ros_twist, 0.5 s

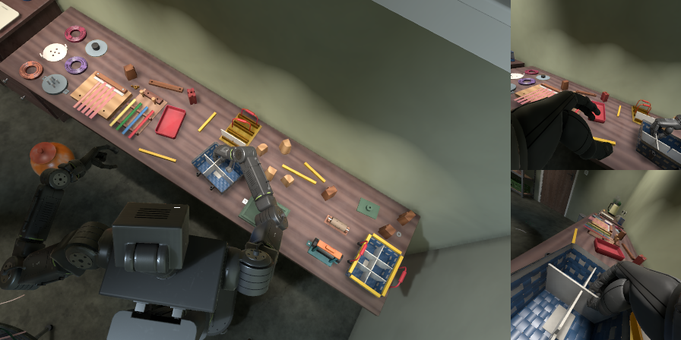R 542 -20 65, -14 16 -98, 55 83 6, 0, tips 12 33 104, 20 45 105, 5 44 106, -9 36 47, -18 35 43. L 400 330 262, 21 -79 -58, -97 -26 0, 46, tips 13 -10 104, 20 -69 105, 6 -68 105, -9 -33 56, -18 -33 50. Base. Camera 15 -140 1370, 37 -4 -93, 15 -98 10

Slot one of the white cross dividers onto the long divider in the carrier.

right_twist: {linear: {x: 0.001, y: -0.001, z: 0.000}, angular: {x: 0.00, y: 0.00, z: 0.00}}
right_gripper: {position: 0.000}
right_thumb: {thumb_x: -0.003, thumb_y: -0.024, thumb_z: 0.009}
right_index: {index_x: 0.003, index_y: 0.009, index_z: 0.004}
right_middle: {middle_x: 0.001, middle_y: 0.011, middle_z: 0.006}
right_ring: {ring_x: 0.000, ring_y: 0.000, ring_z: 0.000}
right_little: {little_x: 0.000, little_y: 0.000, little_z: 0.000}
left_twist: {linear: {x: 0.000, y: 0.000, z: 0.000}, angular: {x: 0.00, y: 0.00, z: 0.00}}
left_gripper: {position: 0.046}
left_thumb: {thumb_x: 0.000, thumb_y: 0.000, thumb_z: 0.000}
left_index: {index_x: 0.000, index_y: 0.000, index_z: 0.000}
left_middle: {middle_x: 0.000, middle_y: 0.000, middle_z: 0.000}
left_ring: {ring_x: 0.000, ring_y: 0.000, ring_z: 0.000}
left_little: {little_x: 0.000, little_y: 0.000, little_z: 0.000}
cmd_vel: {linear: {x: 0.000, y: 0.000}, angular: {z: 0.000}}
